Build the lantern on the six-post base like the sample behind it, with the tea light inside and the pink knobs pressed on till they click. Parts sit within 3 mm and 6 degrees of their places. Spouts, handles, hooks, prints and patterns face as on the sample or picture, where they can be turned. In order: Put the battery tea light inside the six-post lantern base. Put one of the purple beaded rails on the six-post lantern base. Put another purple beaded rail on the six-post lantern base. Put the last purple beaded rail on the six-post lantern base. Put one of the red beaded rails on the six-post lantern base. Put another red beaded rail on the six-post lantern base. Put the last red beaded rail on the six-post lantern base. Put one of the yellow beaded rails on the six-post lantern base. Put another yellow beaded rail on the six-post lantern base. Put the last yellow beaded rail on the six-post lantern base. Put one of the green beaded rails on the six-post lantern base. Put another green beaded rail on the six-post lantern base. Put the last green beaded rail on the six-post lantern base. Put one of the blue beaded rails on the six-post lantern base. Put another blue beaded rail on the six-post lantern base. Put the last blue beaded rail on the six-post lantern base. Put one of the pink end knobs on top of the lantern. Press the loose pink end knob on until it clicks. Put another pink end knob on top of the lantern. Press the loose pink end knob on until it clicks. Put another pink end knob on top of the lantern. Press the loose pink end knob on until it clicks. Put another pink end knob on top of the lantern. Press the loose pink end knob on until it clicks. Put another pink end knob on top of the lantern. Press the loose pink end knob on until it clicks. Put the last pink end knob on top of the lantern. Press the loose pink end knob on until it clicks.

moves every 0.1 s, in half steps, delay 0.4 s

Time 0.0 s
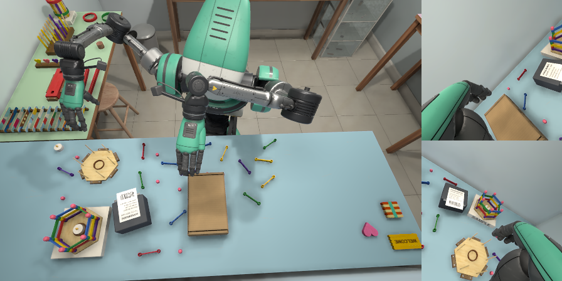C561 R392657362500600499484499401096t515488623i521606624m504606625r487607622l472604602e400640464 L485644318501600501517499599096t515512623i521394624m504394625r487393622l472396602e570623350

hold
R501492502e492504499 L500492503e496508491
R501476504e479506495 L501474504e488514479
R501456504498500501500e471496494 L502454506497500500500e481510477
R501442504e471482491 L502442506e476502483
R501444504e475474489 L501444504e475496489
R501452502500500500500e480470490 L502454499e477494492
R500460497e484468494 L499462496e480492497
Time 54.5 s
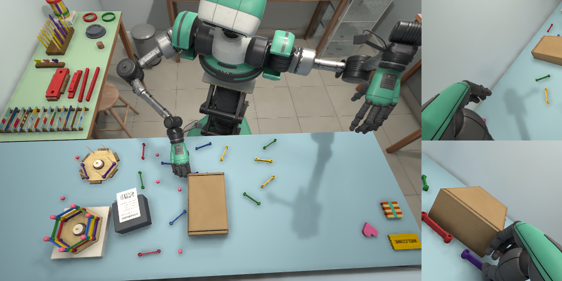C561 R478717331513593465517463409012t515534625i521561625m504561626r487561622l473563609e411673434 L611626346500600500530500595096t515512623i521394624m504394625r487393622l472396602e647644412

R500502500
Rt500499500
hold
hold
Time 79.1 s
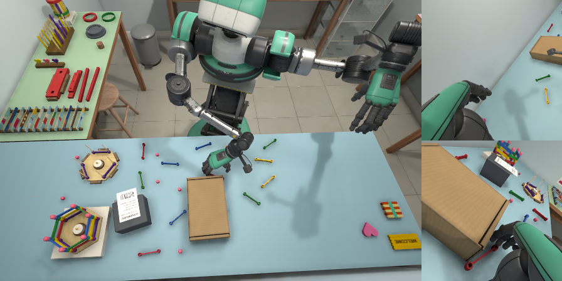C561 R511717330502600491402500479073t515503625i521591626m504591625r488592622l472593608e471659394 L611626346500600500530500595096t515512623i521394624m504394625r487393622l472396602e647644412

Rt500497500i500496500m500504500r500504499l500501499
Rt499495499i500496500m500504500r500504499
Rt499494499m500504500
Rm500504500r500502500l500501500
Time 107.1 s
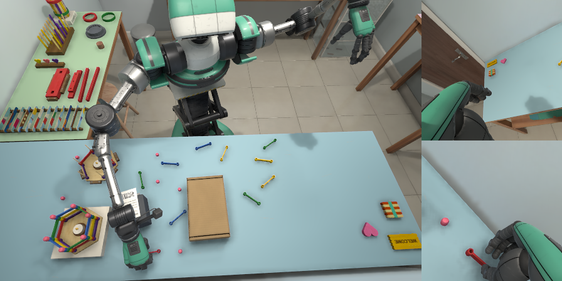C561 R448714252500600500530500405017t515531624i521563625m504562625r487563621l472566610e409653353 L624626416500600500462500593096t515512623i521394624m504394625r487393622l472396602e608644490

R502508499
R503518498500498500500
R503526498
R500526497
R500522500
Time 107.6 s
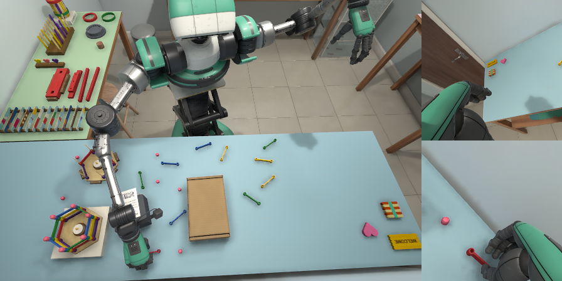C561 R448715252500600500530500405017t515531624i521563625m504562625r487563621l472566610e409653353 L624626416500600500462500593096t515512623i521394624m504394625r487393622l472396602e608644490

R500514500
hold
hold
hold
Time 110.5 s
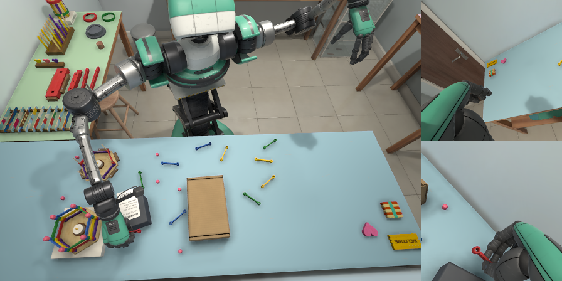C561 R432697269499600504527504404000t516537624i522552622m505550622r487552620l472566610e390646364 L624626416500600500462500593096t515512623i521394624m504394625r487393622l472396602e608643490

R421484582508504501500
R421488582508504501500
R421490582508504501500e466518576
R421496582511504502500e470522575
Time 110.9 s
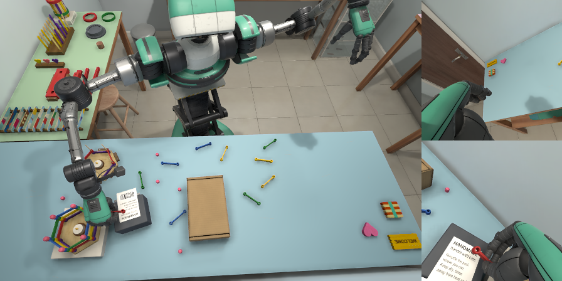C561 R417691284498600509524509403000t516537624i522552622m505550622r487552620l472566610e378647378 L624626416500600500462500593096t515512623i521394624m504394625r487393622l472396602e608643490

R420500580510506500500e478524575
R421506579510506500500e482520574
R424514579508504501500e488518575
R434520569508502501500e492516567
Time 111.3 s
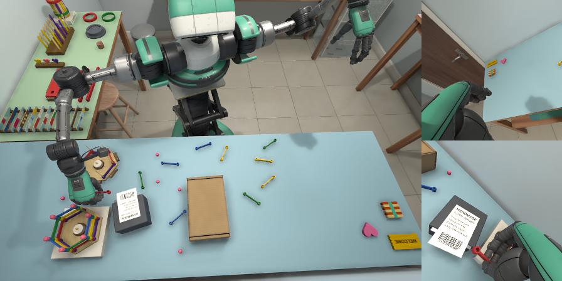C561 R401688301497599514521514403000t516537624i522552622m505550622r487552620l472566610e370649394 L623626416500600500462500593096t515512623i521394624m504394625r487393622l472396602e608644490

R445526554506502501500
R467528533504502499500
R483524517503502500500
R495514506
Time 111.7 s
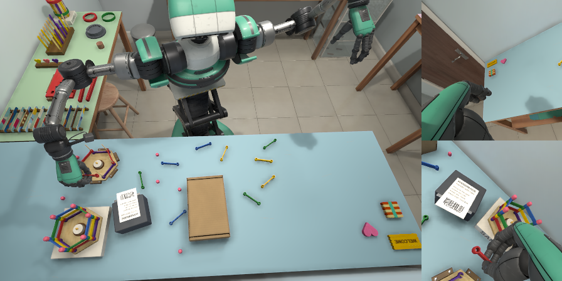C561 R385690317497598519517519403000t516537624i522552622m505550622r487552620l472566610e366654410 L623626416500600500462500593096t515512623i521394624m504394625r487393622l472396602e608644490

hold
hold
R500500500
hold
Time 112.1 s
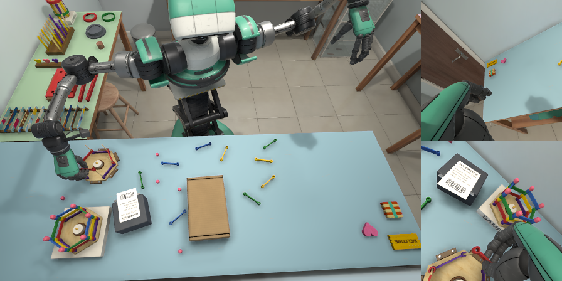C561 R379695323498598522516522404000t516537624i522552622m505550622r487552620l472566610e365656418 L623626416500600500462500593096t515512623i521394624m504394625r487393622l472396602e608644490

R497502500500498500500
R497502500497494500500
R496504501494492499500
R497506502494492499500
R498508501
R500510500
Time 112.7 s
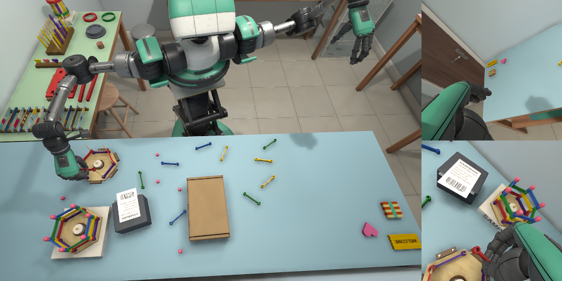C561 R379696323497598522517522404000t516537624i522552622m505550622r487552620l472566610e365656418 L624626416500600500462500593096t515512623i521394624m504394625r487393622l472396602e608644490

R500512500
R500512500
R500520500
R500534500
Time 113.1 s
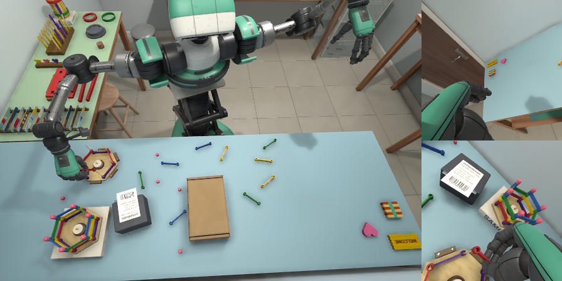C561 R379697323497598519521519404000t516537624i522552622m505550622r487552620l472566610e365656420 L623626416500600500462500593096t515512623i521394624m504394625r487393622l472396602e608644490

R498546501e500508500
R500550500
R500550500
R500552503
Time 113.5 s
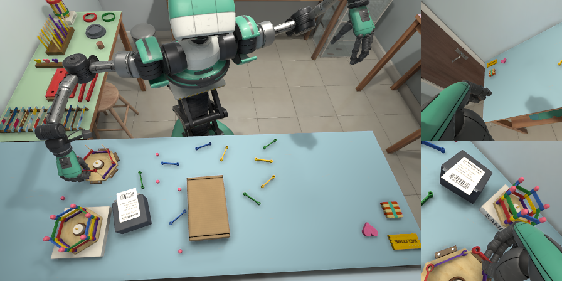C561 R379701323497598519521519404000t516537624i522552622m505550622r487552620l472566610e365656420 L624626416500600500462500593096t515512623i521394624m504394625r487393622l472396602e608644490

R500540500500500500500
R500524500
hold
R500502500
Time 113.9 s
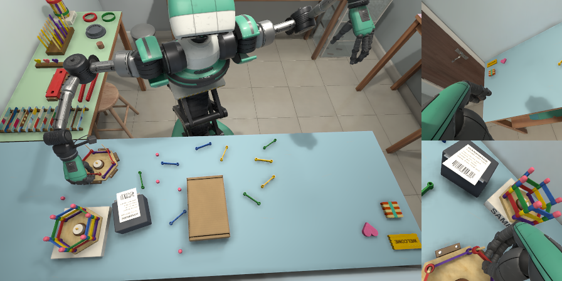C561 R378711323497598519521519404000t516537624i522552622m505550622r487552620l472566610e365657420 L623626416500600500462500593096t515512623i521394624m504394625r487393622l472396602e608643490

hold
hold
hold
Rt500505499i500498499m499500500
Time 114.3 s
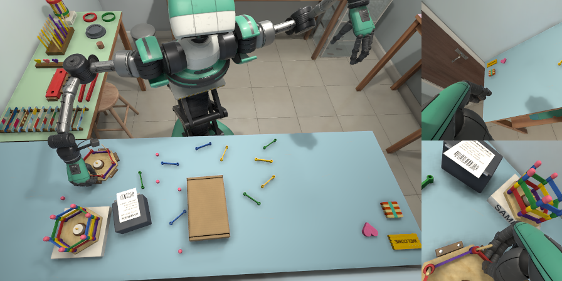C561 R378715323497598519521519404000t516537624i522552622m505550622r487552620l472566610e365657420 L624626416500600500462500593096t515512623i521394624m504394625r487393622l472396602e608643490

Rt500501500i500500501m500499500
R500498503t500499500i500501500m500501500r500501500l500501500
R499496506t500498500i500502500m500502500r500502500l500502500
R499480506t500498500m500502500r500503500l500503500
R500458503t500497500i500503500m500503500r500504500l500504500
R500430500l500502500e500502497
R502414499t499497500i500505502m500507501r500507501l500498500e501502492
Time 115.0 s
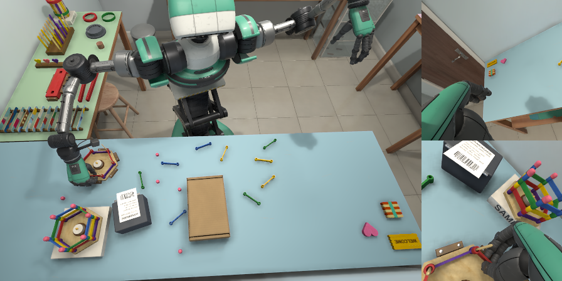C561 R378715323497598519521519404002t517535625i522553622m505551623r487553620l472566610e365657420 L624626416500600500462500593096t515512623i521394624m504394625r487393622l472396602e608643490

R512420499i500505503m500507502r500506501l501496500
R527438500500498500500m499507502r500505501
R560458501500494500500i499502501
R592470501497490500500i499501501r500501500
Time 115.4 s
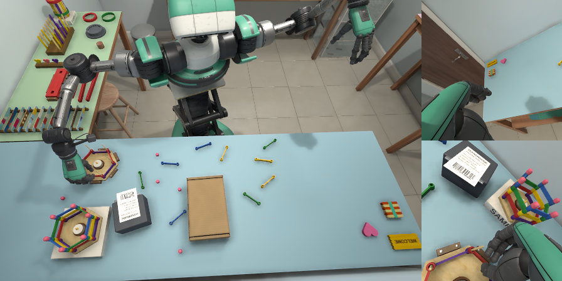C561 R378706324497598519521519404008t516533625i522557622m505554623r487557620l472570610e365657421 L623626416500600500462500593096t515512623i521394624m504394625r487393622l472396602e608643490

R615480499497488500500m500501501r500501500e500498473
R620486500496488498500i500501500e501498470
R620492500496490498500m500501500e504492458
R622494501496490498500e503488453
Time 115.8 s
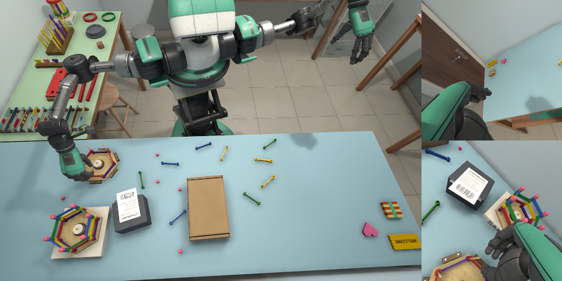C561 R386694324496598518523519405015t516531625i521561625m504562625r487562621l473566610e365656420 L623626416500600500462500593096t515512623i521394624m504394625r487393622l472396602e608643490

R622498501499488498500e506488444
R620498500496488498500e511486436
R620502500496488498500
R620500500496490498500
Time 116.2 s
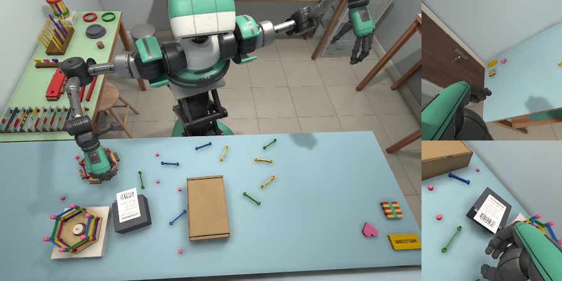C561 R410692324495599515531516406017t516531625i521562625m504563625r487563621l473566610e366655414 L624626416500600500462500593096t515512623i521394624m504394625r487393622l472396602e608643490

R622502501498490497500
R620504502498490497500
R619504501496488498500
R620504500496488498500
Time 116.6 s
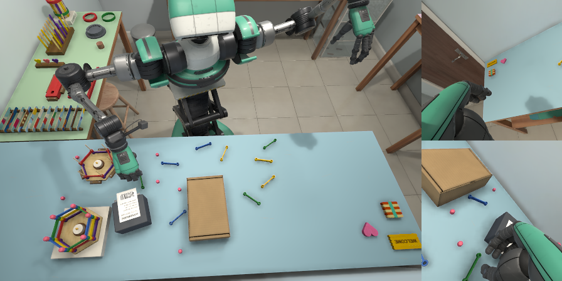C561 R435691324495599512539513409017t516531625i521562625m504563625r487563621l473566610e367652401 L624626416500600500462500593096t515512623i521394624m504394625r487393622l472396602e608644490

R620506500496488498500
R620508500496490498500e571476414
R620510502496490498500
R620508500496490498500
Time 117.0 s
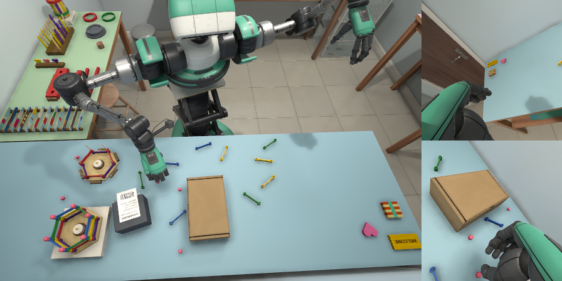C561 R459692324495599510546511412017t516531625i521562625m504563625r487563621l473566610e374648384 L623626416500600500462500593096t515512623i521394624m504394625r487393622l472396602e608644490

R620512502496488498500
R620510500496488498500
R619512501497488495500e600494448
R619512501497490495500e599496456
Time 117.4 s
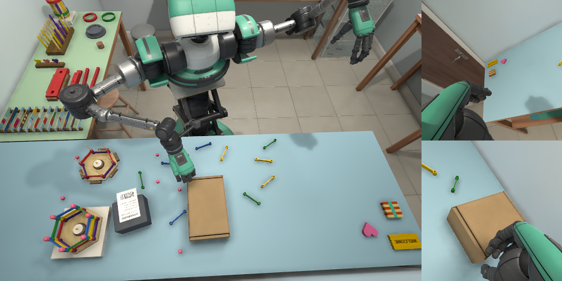C561 R484694324495600508552509415017t516531625i521562625m504563625r487563621l473566610e388644367 L624626416500600500462500593096t515512623i521394624m504394625r487393622l472396602e608643490

R618516499495490496500e602498464
R619516498496490498500e605504471
R618520499496488498500e604508480
R618520499497488495500e607512487
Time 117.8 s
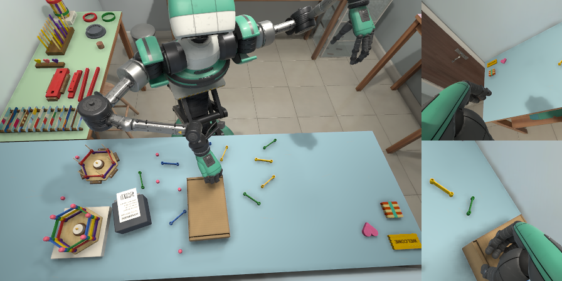C561 R508696324496600506559507420017t516531625i521562625m504563625r487563621l473566610e408642354 L624626416500600500462500593096t515512623i521394624m504394625r487393622l472396602e608643490

R616524500495490496500
R615526499495490496500
R615532499496490498500
R609538498498490497500e603528520
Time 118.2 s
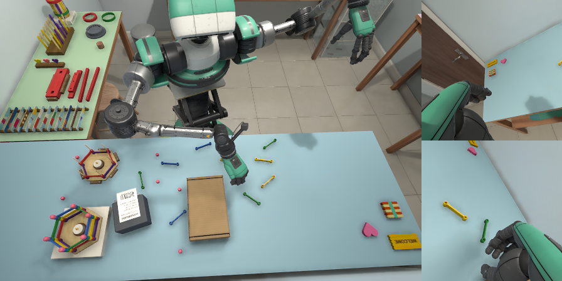C561 R532700324497600503565505424017t516531625i521562625m504563625r487563621l473566610e429643347 L624626416500600500462500593096t515512623i521394624m504394625r487393622l472396602e608644490

R592544498498492497500e586528524
R568544498498494497500e565528522
R539538496498496497500e539524516
R516528496
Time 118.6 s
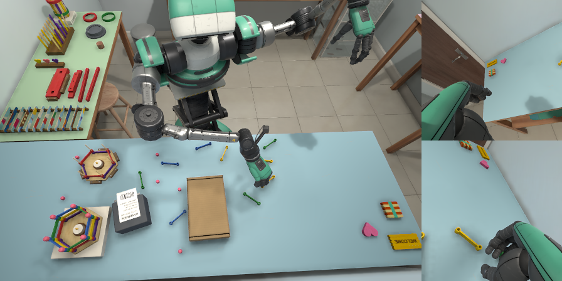C561 R556706324498600501570502429017t516531625i521563625m504563625r487563621l473566610e451647348 L624626416500600500462500593096t515512623i521394624m504394625r487393622l472396602e608644490

R502514496
hold
R499500498
hold
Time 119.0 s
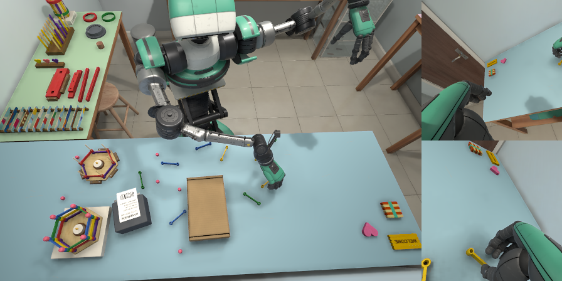C561 R568714324499600501573501432017t516531625i521563625m504563625r487563621l473566610e466652352 L624626416500600500462500593096t515512623i521394624m504394625r487393622l472396602e608644490

hold
R500508500
R500518500500498500500
R503524500
R503524500
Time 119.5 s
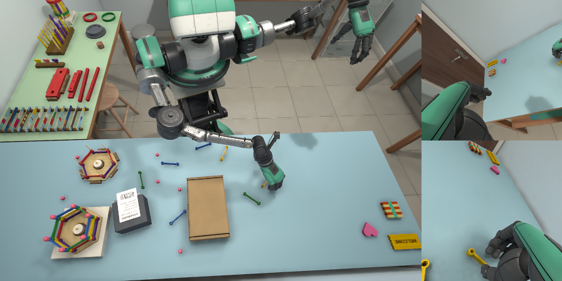C561 R569715323500600500573500432017t516531625i521563625m504563625r487563621l473566610e467653352 L624626416500600500462500593096t515512623i521394624m504394625r487393622l472396602e608643490

R500518500
R497512500
hold
R500502500
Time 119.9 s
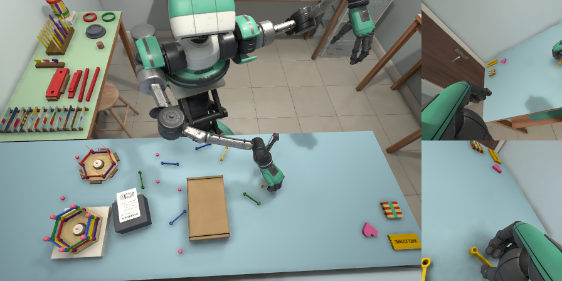C561 R569719323500600500574500433017t516531625i521563625m504563625r487563621l473566610e467655353 L624626416500600500462500593096t515512623i521394624m504394625r487393622l472396602e608643490

hold
Rt499500500
hold
Rt500501500i500491497m500494499r500495500
Rt501514498
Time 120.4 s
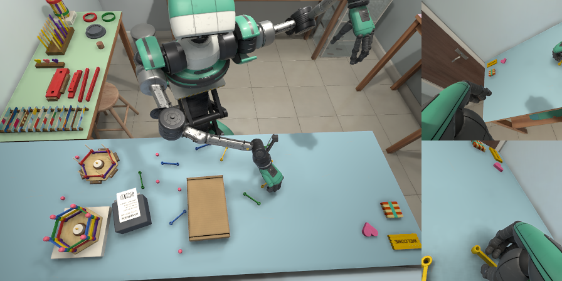C561 R569721323500600500574500433017t515531625i521563625m504563625r487563621l473566610e468657353 L623626416500600500462500593096t515512623i521394624m504394625r487393622l472396602e608643490

Ri500491497m500494499r500494500
Ri500492496m500493498r500494499
Rt501507498i500491496m500493498r501494498
Rm500493498
Ri499491496m501493497r501496499
Rm501492496r500496499
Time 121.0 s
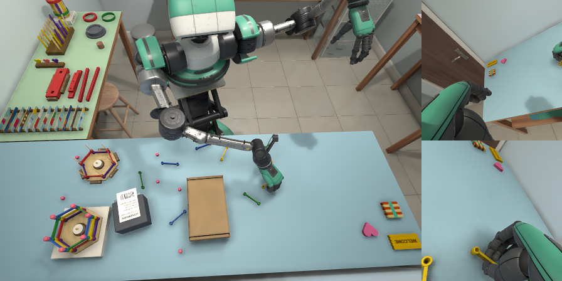C561 R569721323500600500574500433002t516539624i521555622m504557624r487558622l473566610e468657353 L624626416500600500462500593096t515512623i521394624m504394625r487393622l472396602e608643490

Ri498491496m501491495r500498500
hold
Ri499491495m500492495r500501500
hold
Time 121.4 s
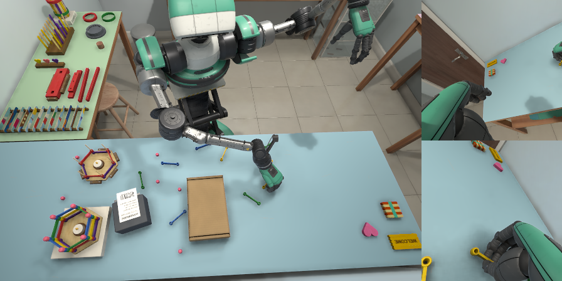C561 R569721323500600500574500433000t516538624i522552621m504553623r488553620l473566610e468657353 L624626416500600500462500593096t515512623i521394624m504394625r487393622l472396602e608643490

hold
R496486501
R491470501
R470444499500498500500
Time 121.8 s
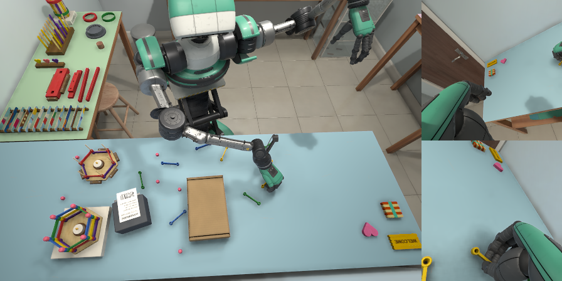C561 R569721323500600500574500433000t516536625i520550621m504549622r488551620l473566610e468657353 L624626416500600500462500593096t515512623i521394624m504394625r487393622l472396602e608643490

R445432502501496502500e441456476
R419430504502496503500
R406438506502494503500
R396448506505494504500
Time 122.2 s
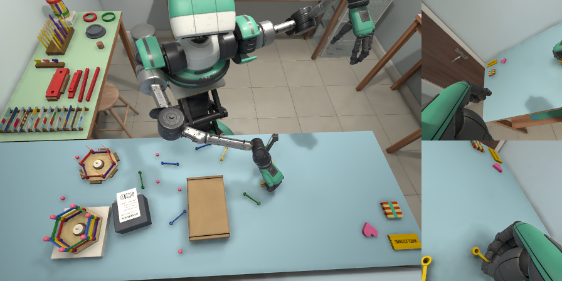C561 R568719323500600500574500432000t516535625i520549620m504547620r488552620l473566610e467655353 L624626416500600500462500593096t515512623i521394624m504394625r487393622l472396602e608643490

R390456505505494504500
R389464506505492504500e391478499
R386468506503492505500e390478508
R386470506503492505500e393484515
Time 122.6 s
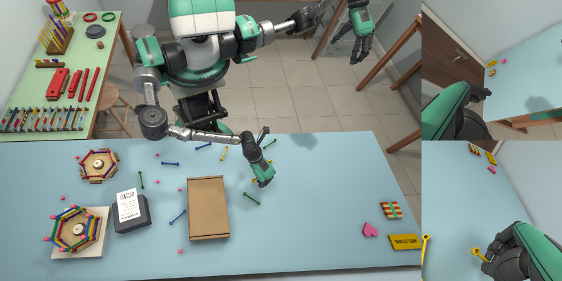C561 R554706324499600501576501435000t517535625i520548619m504547620r488552620l473566610e451648348 L624626416500600500462500593096t515512623i521394624m504394625r487393622l472396602e608643490

R386474506505494504500e391492524
R386476506505492504500
R384480507505492506500
R384482507505492506500
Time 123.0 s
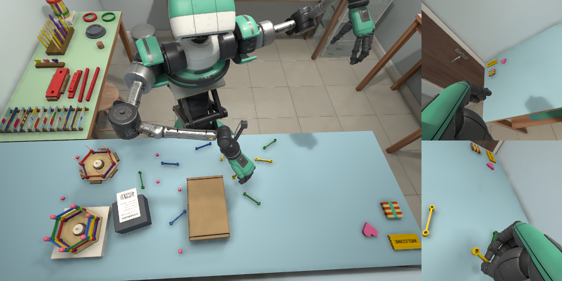C561 R532698325497600503579504438000t517535625i520548619m504547620r488552620l473566610e430643347 L624626416500600500462500593096t515512623i521394624m504394625r487393622l472396602e608643490

R383484505505494504500
R383484505505492504500
R381488506503492505500
R384488507503492505500
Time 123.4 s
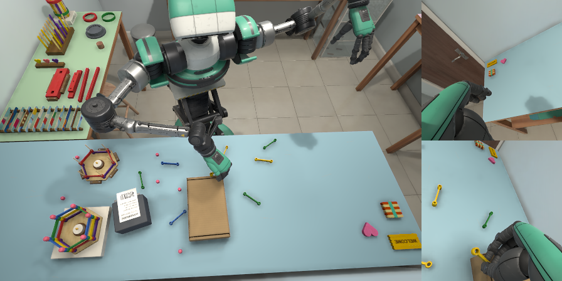C561 R509694326494600504581507443000t517535625i520548619m504546620r488552620l473566610e408643353 L624626416500600500462500593096t515512623i521394624m504394625r487393622l472396602e608644490

R384490507503494505500
R383492505505492506500
R383494505505492506500
R383494505505492504500
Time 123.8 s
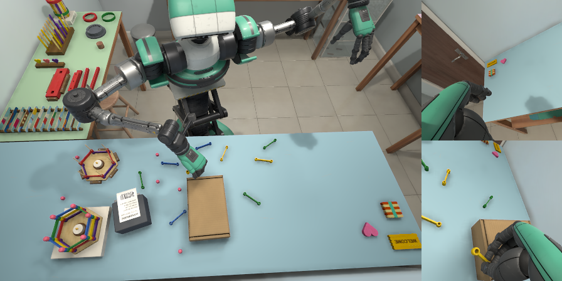C561 R486691328491599506584511447000t517535625i520548619m504546620r488552620l473566610e390645365 L624626416500600500462500593096t515512623i521394624m504394625r487393622l472396602e608644490

R383494505503492505500
R383496505503494505500
R384498507503494505500e471516570
R384500507503492505500e478520565 Le500500500
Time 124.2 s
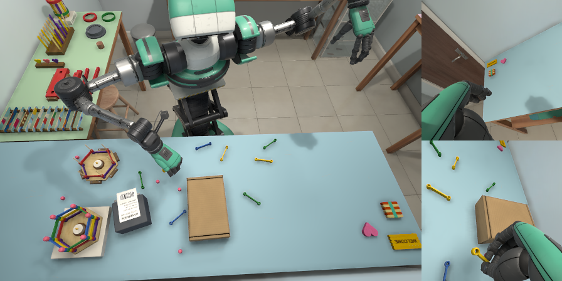C561 R463689329488599508586515451000t517535625i520548619m504546620r488552620l473566610e377647380 L624626416500600500462500593096t515512623i521394624m504394625r487393622l472396602e608644490

R384502507503492505500
R385502504503492505500
R384508507503494505500
R386510506503494505500
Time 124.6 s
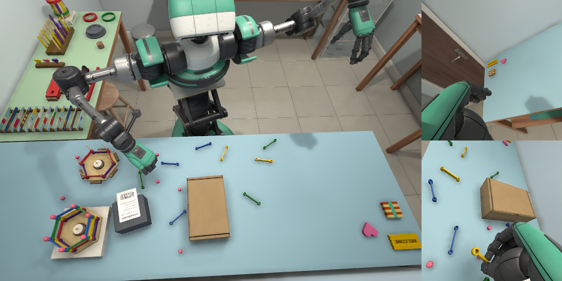C561 R439688330485598509588518455000t517535625i520548619m504546620r488552620l473566610e369649396 L623626416500600500462500593096t515512623i521394624m504394625r487393622l472396602e608644490

R387514504502494506500e495512533
R399518504502494506500
R419520504501494504500
R446524504502496503500
